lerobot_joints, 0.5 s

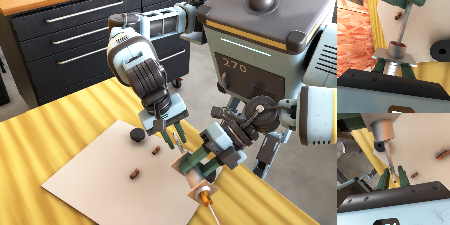R joints 122 11 -89 73 -66 86 3, 515 24 91, -22 27 -94, 82 -46 -33, 24. L joints -43 134 65 120 45 -43 155, 579 121 101, 71 -38 -59, -46 38 -80, 38. Torso joints 413. Base. Camera 947 381 648, -58 -51 -63, -66 75 -1
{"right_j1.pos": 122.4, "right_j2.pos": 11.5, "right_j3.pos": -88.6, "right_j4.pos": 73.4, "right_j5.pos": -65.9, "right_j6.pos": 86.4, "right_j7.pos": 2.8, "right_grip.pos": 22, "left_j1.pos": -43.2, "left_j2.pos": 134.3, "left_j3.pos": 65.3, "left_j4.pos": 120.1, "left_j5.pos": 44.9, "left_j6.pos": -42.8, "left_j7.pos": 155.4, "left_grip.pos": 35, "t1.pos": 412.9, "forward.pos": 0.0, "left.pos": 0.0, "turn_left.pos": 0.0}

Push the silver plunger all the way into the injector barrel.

{"right_j1.pos": 121.8, "right_j2.pos": 20.3, "right_j3.pos": -88.4, "right_j4.pos": 85.4, "right_j5.pos": -66.2, "right_j6.pos": 85.2, "right_j7.pos": 5.8, "right_grip.pos": 22, "left_j1.pos": -43.2, "left_j2.pos": 134.3, "left_j3.pos": 65.4, "left_j4.pos": 120.3, "left_j5.pos": 44.8, "left_j6.pos": -42.9, "left_j7.pos": 155.5, "left_grip.pos": 26, "t1.pos": 413.0, "forward.pos": 0.0, "left.pos": -0.1, "turn_left.pos": 0.0}
